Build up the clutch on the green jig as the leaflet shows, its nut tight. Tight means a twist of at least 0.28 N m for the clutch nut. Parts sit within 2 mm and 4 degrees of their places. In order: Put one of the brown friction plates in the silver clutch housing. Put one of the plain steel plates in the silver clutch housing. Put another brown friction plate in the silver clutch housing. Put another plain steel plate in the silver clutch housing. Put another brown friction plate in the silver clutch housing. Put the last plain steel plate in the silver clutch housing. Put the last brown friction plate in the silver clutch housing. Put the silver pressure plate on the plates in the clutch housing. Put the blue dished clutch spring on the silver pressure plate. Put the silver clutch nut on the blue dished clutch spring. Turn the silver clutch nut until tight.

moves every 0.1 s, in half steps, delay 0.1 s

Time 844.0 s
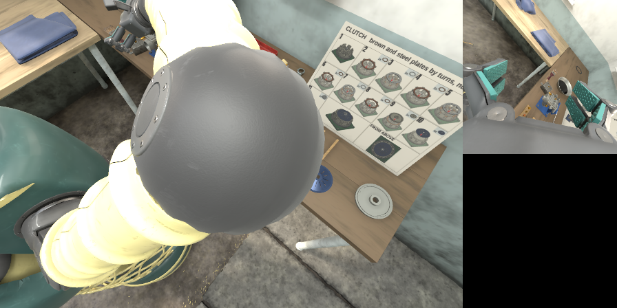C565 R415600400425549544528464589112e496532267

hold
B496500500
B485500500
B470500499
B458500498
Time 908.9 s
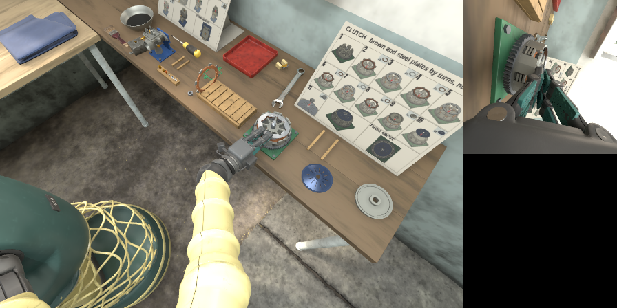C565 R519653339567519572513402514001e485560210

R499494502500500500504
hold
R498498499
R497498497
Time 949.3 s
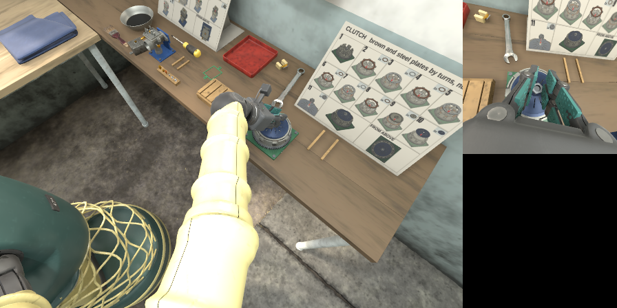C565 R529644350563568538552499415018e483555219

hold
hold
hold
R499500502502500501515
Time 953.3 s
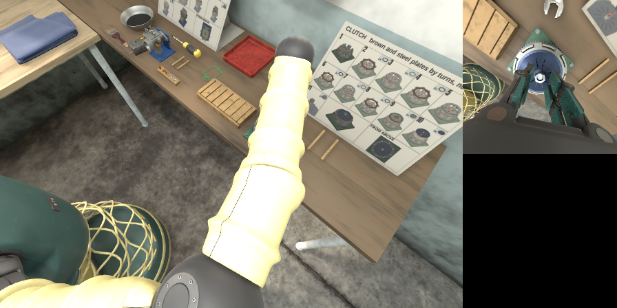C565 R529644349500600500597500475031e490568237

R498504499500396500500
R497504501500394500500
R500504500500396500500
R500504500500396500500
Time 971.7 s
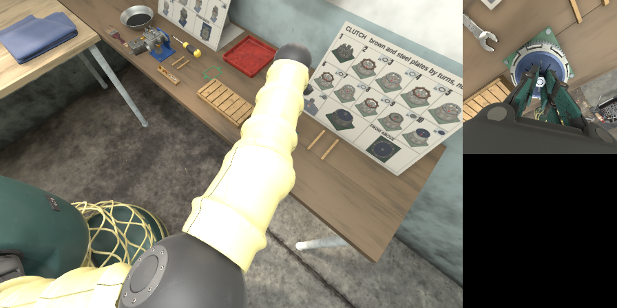C565 R529648350500600501485501401015e485561241

R501500498497606501500
R501500498498606499500
R501500498498606499500
R501500498498590499500
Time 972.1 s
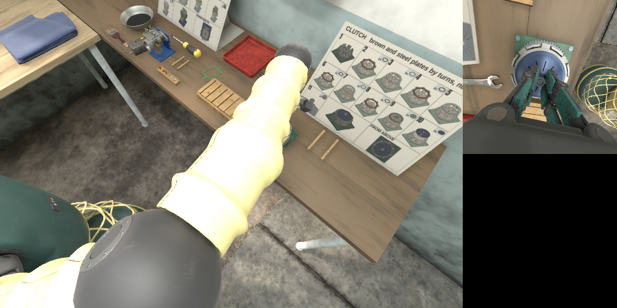C565 R529648350500600501418500443015e479554246

R501500498498566499515
R501500498497540501513e481484519
hold
hold
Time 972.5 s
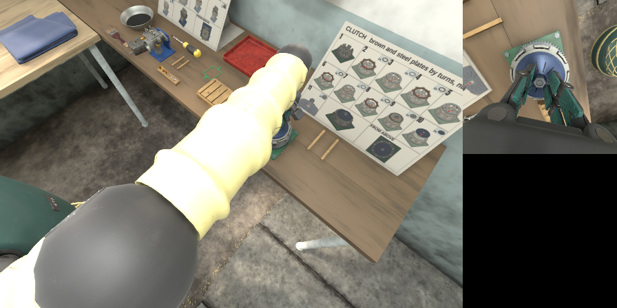C565 R529648349499600500402500482028e474549250

hold
R497498501501484498500
R497498501501462498500
R500500500500434500500
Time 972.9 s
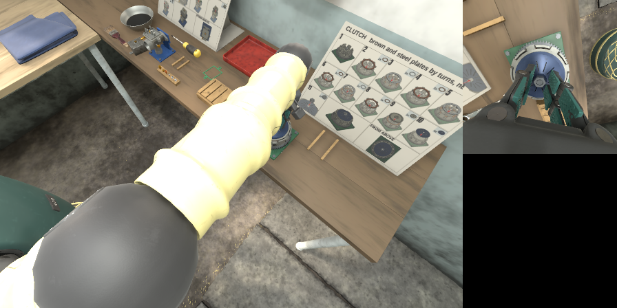C565 R529648350500600500404500474028e474549250

R500500500500410500500
R500502500500398500500
R498500499500394500500
R499498502500394500500
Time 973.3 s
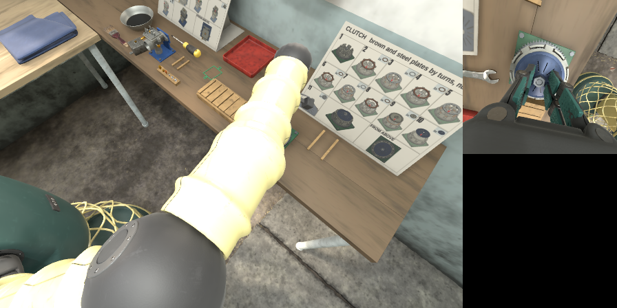C565 R529648349500600500442500419028e480555245

R499500502500394500500
R500500500500394500500
R498500499502394501500
R498500499502394501500
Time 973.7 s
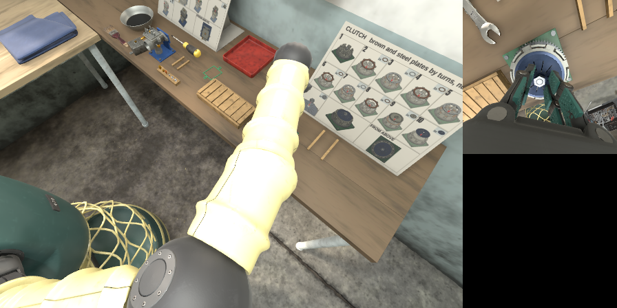C565 R529648349500600500519500402028e486563241

R500502500500394500500
R499500502500394500500e515526492
R497500501500394500500
R498498499501394498500
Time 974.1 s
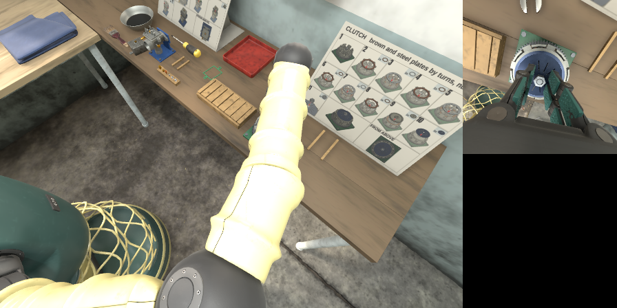C565 R529648350500600500584500446028e490569238

R500500500500394500500
R499500502500394500500
R499500502502394501500
R498498499500394500500
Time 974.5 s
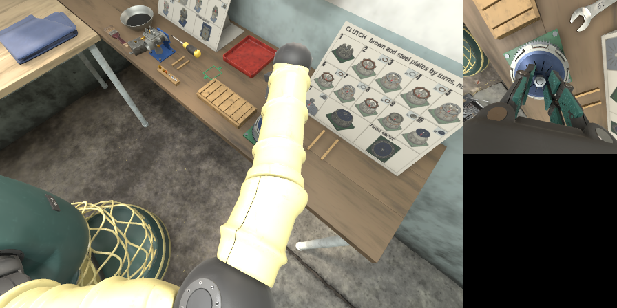C565 R529648350500600500597500523028e493575236

R498500499500394500500
R499502502500396500500
R500500500500398500500
R500500500500398500500
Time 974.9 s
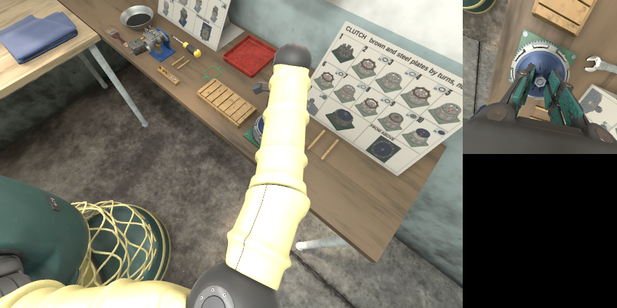C565 R529648349500600500552500586028e496581234

R497498501500398500500
R497500501500400500500
R499500502500400500500
R500500500500408500500
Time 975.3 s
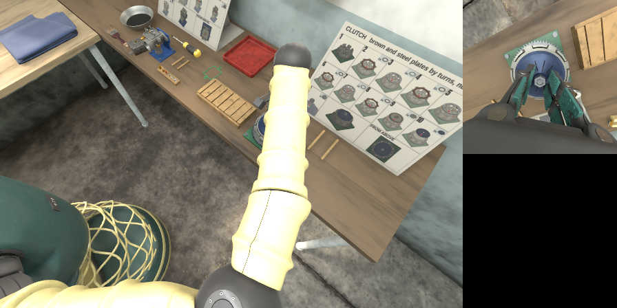C565 R529648349500600500477500597028e497585234

R498500499500428500500
R498498499502454501500
R497498501500478500500
R500500500
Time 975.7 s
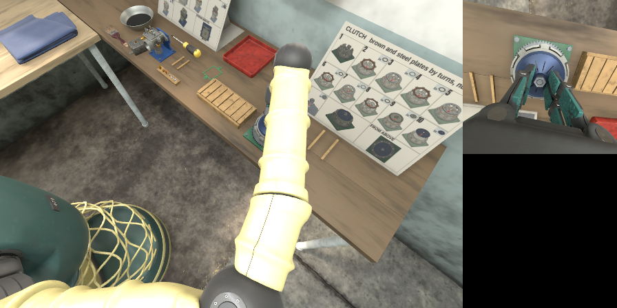C565 R529648349500600500436499577028e498588233

hold
R500500500500502500472
hold
hold
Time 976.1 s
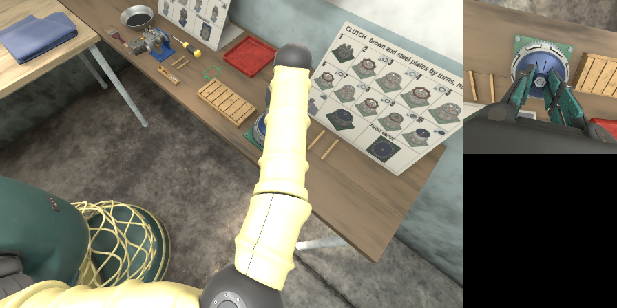C565 R529648349500600500435500576023e498588233

hold
R498498499
hold
hold
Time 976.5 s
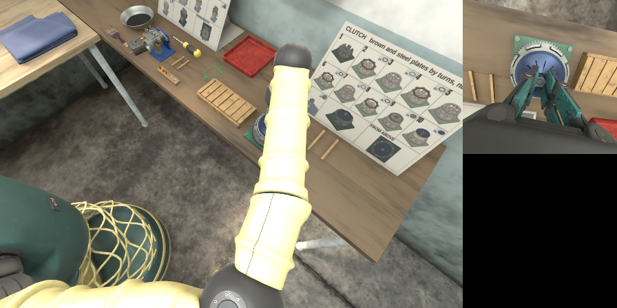C565 R529648350500600500435500576015e498588233

hold
R498498499500522500500
R498498499500546500500
R498498499500572500500
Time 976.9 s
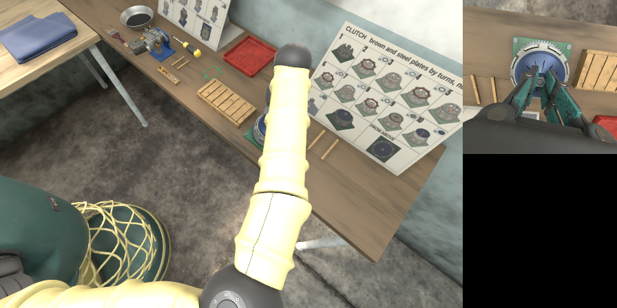C565 R529648350500600500445500583015e498588233

R498498499500592500500
R498498499500600500500
R498498499500602500500
R498498499500602500500
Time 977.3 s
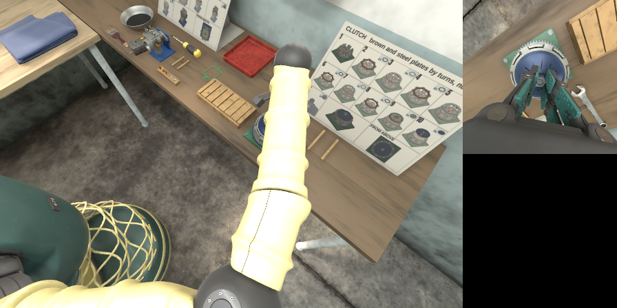C565 R529648350500600500509500600015e497584234

R498498499498602499500
R498498499498604499500
R498498499500606500500
R498498499499608502500
